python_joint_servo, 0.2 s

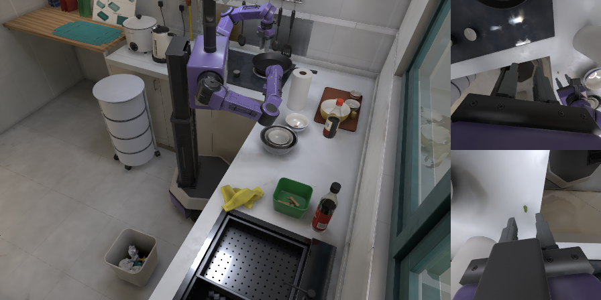R joints 71 9 96 99 32 118 -35, 384 69 853, 0 0 -100, -99 11 0, 36. L joints 155 85 56 132 -11 -139 -32, 330 311 1080, 0 0 -100, 71 -70 1, 30. Torso joints 713. Base. Camera 232 -1390 1899, -5 71 -70, 100 8 2
right.servo_j([1.235, 0.163, 1.681, 1.736, 0.561, 2.058, -0.617])
right.gripper.move(0.036)
left.servo_j([2.704, 1.479, 0.977, 2.302, -0.199, -2.432, -0.553])
left.gripper.move(0.030)
torso.move(0.713)
base.move(0.000, 0.000, 0.000)

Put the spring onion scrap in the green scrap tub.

right.servo_j([1.217, 0.165, 1.672, 1.731, 0.551, 2.038, -0.613])
left.servo_j([2.703, 1.478, 0.977, 2.301, -0.199, -2.432, -0.553])
